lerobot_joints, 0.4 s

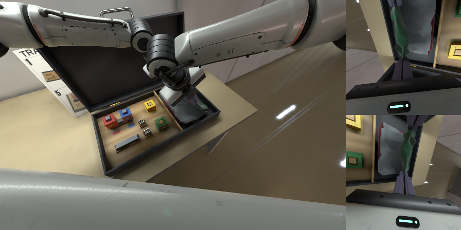R joints 110 3 -107 99 -94 95 -126, 462 -45 928, 38 -36 -85, 52 -68 52, 4. L joints 106 29 -110 93 88 -48 -73, 593 42 919, 41 -33 -85, -52 68 -52, 3. Torso joints 308. Base. Head 6 54. Camera 142 7 1266, 58 6 -81, 10 -100 0
{"right_j1.pos": 110.4, "right_j2.pos": 2.9, "right_j3.pos": -107.3, "right_j4.pos": 98.8, "right_j5.pos": -93.8, "right_j6.pos": 94.6, "right_j7.pos": -126.3, "right_grip.pos": 3, "left_j1.pos": 105.6, "left_j2.pos": 28.5, "left_j3.pos": -110.3, "left_j4.pos": 92.7, "left_j5.pos": 88.2, "left_j6.pos": -47.7, "left_j7.pos": -72.8, "left_grip.pos": 2, "t1.pos": 307.7, "forward.pos": 0.0, "left.pos": 0.0, "turn_left.pos": 0.0, "pan.pos": 5.7, "tilt.pos": 54.4}

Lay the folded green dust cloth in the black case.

{"right_j1.pos": 106.5, "right_j2.pos": -3.7, "right_j3.pos": -108.8, "right_j4.pos": 97.4, "right_j5.pos": -95.2, "right_j6.pos": 93.7, "right_j7.pos": -120.2, "right_grip.pos": 2, "left_j1.pos": 103.5, "left_j2.pos": 34.9, "left_j3.pos": -113.1, "left_j4.pos": 100.3, "left_j5.pos": 81.4, "left_j6.pos": -44.6, "left_j7.pos": -69.1, "left_grip.pos": 0, "t1.pos": 307.7, "forward.pos": 0.0, "left.pos": 0.0, "turn_left.pos": 0.0, "pan.pos": 5.7, "tilt.pos": 54.4}
